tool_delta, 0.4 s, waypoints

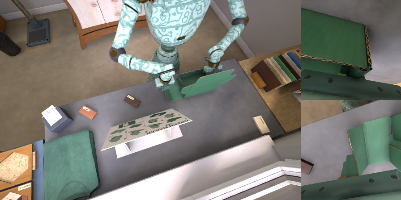R 86 804 399, -1 100 -1, 97 1 26, 0. L 438 852 488, 13 88 -47, 96 0 27, 9. Base. Camera 872, 0 93 37, 100 0 0

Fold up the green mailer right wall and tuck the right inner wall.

R501531522498501500500 L501501507500496500491 B500500500
